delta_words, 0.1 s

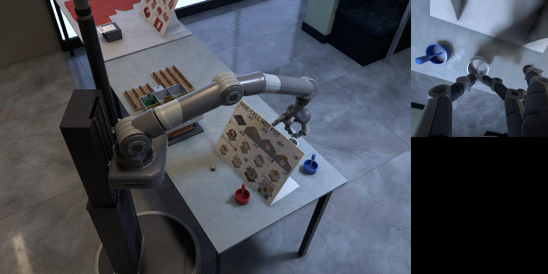R 417 1255 1220, -2 100 3, -75 -3 66, 11, tips 0 -19 175, 30 101 174, 0 14 177, -30 101 174. Base. Camera 2199, 0 73 69, 100 0 0

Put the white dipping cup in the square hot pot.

R left 21 up 32 away 19 tipaway 0 close 11t500509497i500496502m500487495r500494503 B500500500
